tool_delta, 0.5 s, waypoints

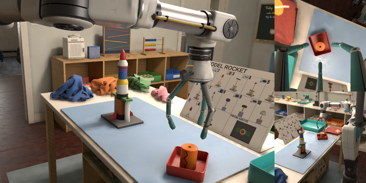R 173 308 716, 0 100 1, -38 -1 92, 95, tips 0 -54 199, 47 27 199, -46 27 200. Camera 456, 1 27 96, 100 -4 0

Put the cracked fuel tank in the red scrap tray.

R500501435500501500513t500493500i506503500m494503500
